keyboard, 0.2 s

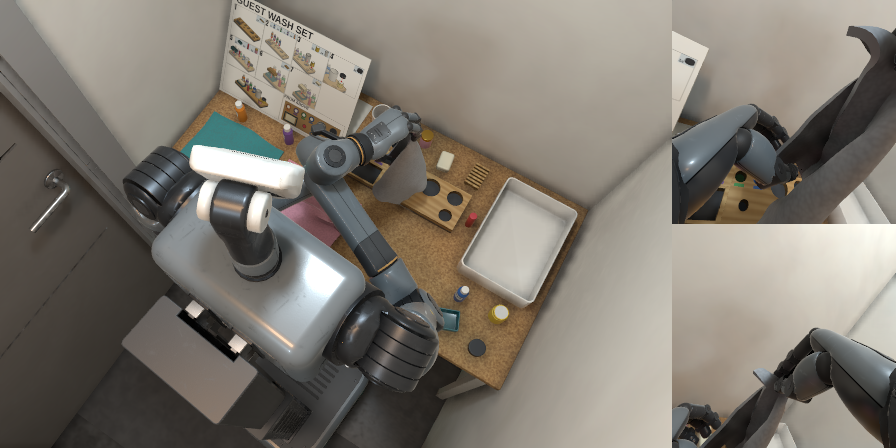R 148 1026 614, 53 77 35, 65 -63 42, 1, tips 15 37 124, 24 53 126, 6 56 126, -13 47 121. L 158 1195 645, 86 42 -29, -32 -1 -95, 31, tips 17 -23 124, 26 -70 125, 6 -71 124, -15 -71 121. Base. Camera 1408, 0 93 36, 100 0 0

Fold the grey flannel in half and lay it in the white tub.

R> x1 L> x5 thumb 0 -5 0 index 0 4 0 middle 0 4 -1 ring 0 4 0
